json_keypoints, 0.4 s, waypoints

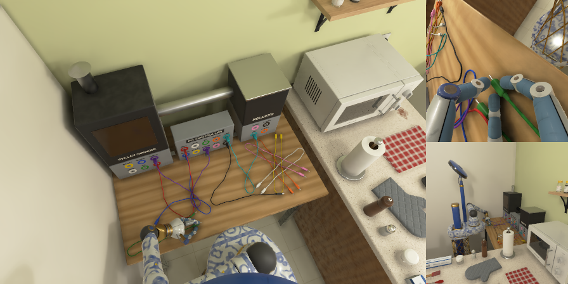R 317 188 14, 5 -76 -64, -4 64 -77, 20, tips 0 -20 147, 16 4 145, -16 4 145. Base. Camera 9 179 1335, 47 -15 -87, -32 -95 -1
{"arm": {"points": [310.7, 279.8, 91.8, 318.0, 175.5, 29.6, 316.2, 201.0, -0.7], "thumb": [0.0, -19.7, 147.0], "index": [16.4, 4.3, 144.9], "middle": [-16.2, 4.2, 145.0]}, "base": [0.0, 0.0, 0.000]}

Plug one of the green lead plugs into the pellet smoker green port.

{"arm": {"points": [310.8, 278.5, 88.6, 317.7, 180.5, 19.0, 316.8, 193.4, 3.7], "thumb": [0.0, -15.9, 147.0], "index": [-4.5, 0.9, 138.5], "middle": [4.8, 0.8, 138.6]}}
